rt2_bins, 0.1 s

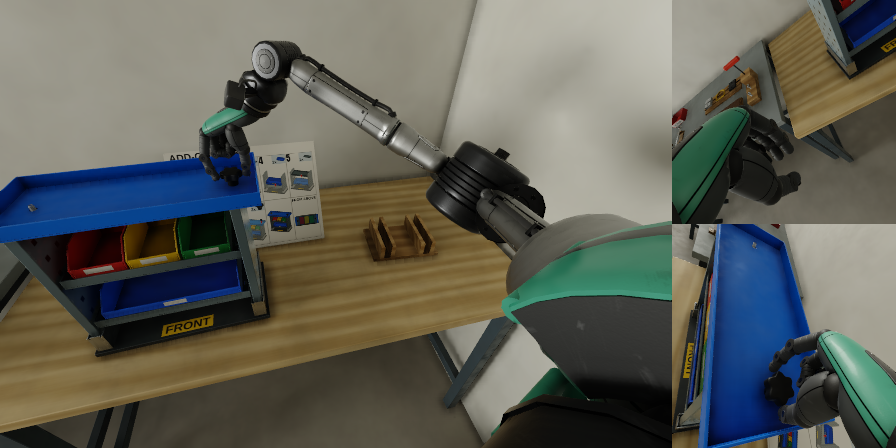R 603 -160 356, 2 4 -100, 75 66 4, 17, tips -2 24 124, 31 68 126, 6 45 69, -10 42 62, -22 41 56. L 404 435 301, -3 1 -100, -98 22 4, 22, tips 15 -28 125, 22 -65 125, 4 -65 125, -13 -65 121, -28 -67 109. Base. Head -34 38. Camera 83 -48 634, 64 -44 -63, -56 -83 1

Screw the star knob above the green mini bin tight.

0 128 128 128 128 128 128 252 131 132 127 126 123 126 128 128 128 128 128 128 128 128 128 128 128 128 128 128 128 199 128 128 128 128 128 128 128 128 128 128 128 128 128 128 128 128 128 128 128 128
